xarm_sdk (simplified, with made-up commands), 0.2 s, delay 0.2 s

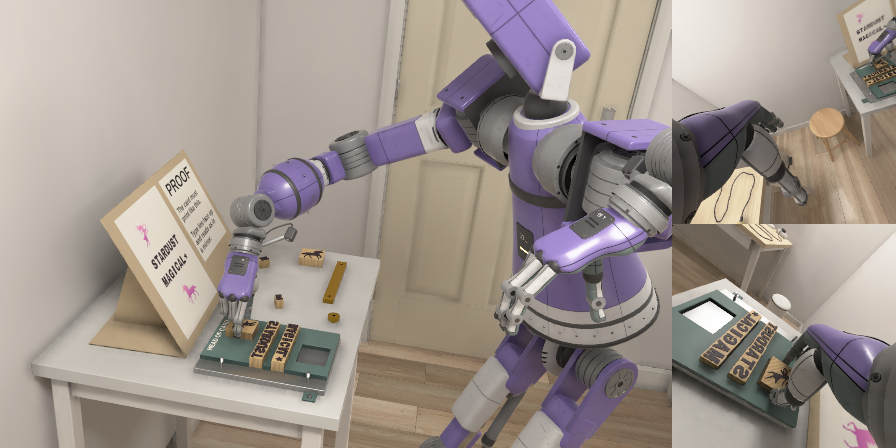R 518 -184 38, 0 0 -100, 47 88 0, 26, tips 15 18 124, 15 73 125, 6 44 63, -10 42 56. L 269 359 363, 0 0 -100, -98 17 0, 96, tips 15 12 123, 21 -106 124, 4 -106 125, -13 -107 122. Base. Camera 746 893 747, -32 -86 -40, -94 32 8
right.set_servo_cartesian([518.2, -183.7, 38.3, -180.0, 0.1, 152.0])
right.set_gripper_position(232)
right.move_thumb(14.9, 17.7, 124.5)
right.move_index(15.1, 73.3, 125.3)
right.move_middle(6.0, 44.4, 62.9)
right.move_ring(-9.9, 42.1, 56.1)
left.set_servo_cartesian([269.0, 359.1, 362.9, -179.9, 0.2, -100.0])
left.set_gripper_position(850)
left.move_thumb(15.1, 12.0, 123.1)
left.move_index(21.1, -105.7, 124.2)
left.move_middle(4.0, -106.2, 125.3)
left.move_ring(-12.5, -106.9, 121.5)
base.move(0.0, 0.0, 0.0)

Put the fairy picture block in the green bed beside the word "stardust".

right.set_servo_cartesian([517.7, -184.5, 35.7, -179.9, 0.1, 152.0])
right.set_gripper_position(107)
right.move_thumb(14.9, 19.2, 124.5)
right.move_index(15.1, 72.4, 125.3)
right.move_middle(6.0, 43.9, 63.6)
right.move_ring(-9.9, 42.7, 56.1)
left.set_servo_cartesian([268.8, 358.9, 362.9, -179.9, 0.2, -100.0])
left.move_index(21.1, -105.6, 124.2)
